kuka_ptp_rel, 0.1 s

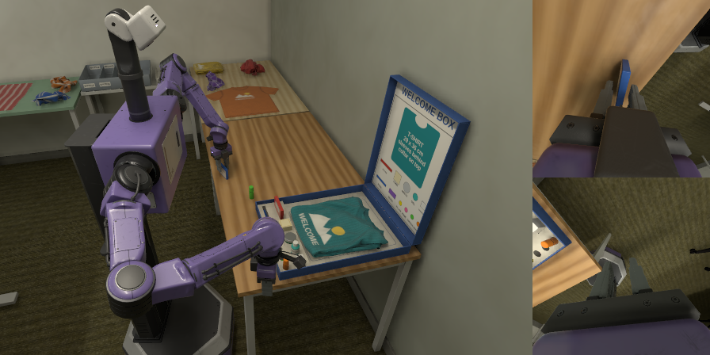R joints 54 76 115 117 46 102 13, 430 -335 202, 0 0 -100, -10 -99 0, 30. L joints 38 108 84 121 57 41 137, 210 481 49, 0 0 -100, -84 -55 0, 31. Torso joints 816. Base. Camera 428 -966 1056, 0 80 -59, 100 0 0

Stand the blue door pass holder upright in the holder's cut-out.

L: PTP_REL {A1 0.01, A2 0.03, A3 0.00, A4 0.05, A5 -0.08, A6 0.03, A7 0.06}
L: GRIP(27.8)
